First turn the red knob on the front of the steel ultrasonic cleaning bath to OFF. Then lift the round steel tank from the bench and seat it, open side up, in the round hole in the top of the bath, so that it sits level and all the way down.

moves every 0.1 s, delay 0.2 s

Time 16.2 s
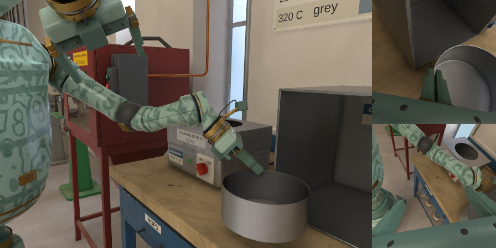C511 R465498380507561579590461522110e422513299 L545561414572568491488500401002e456536470

L478463522498496499500e495509513
L476458524498496499500e496507512
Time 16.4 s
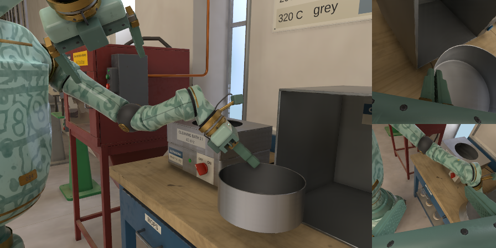C511 R465498380507561579590461522110e422513299 L543556417573568492489500401002e455537472

L475457526498496499500
L475456527498495499500
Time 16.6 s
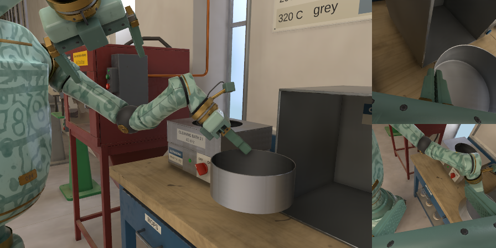C511 R465498380507561579590461522110e421513299 L538548421573568493492499400002e454538474

L475458528498495499500
L477460532498495499500
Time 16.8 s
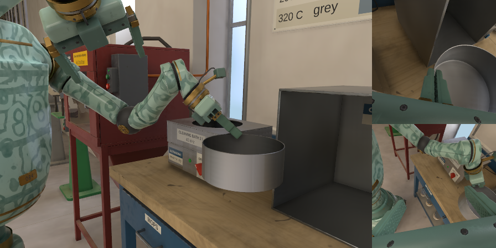C511 R465498380507561579590461522110e421513299 L533539426574567495494499400002e454539477

L480464537498495499500
L484470543498494499500e497504503
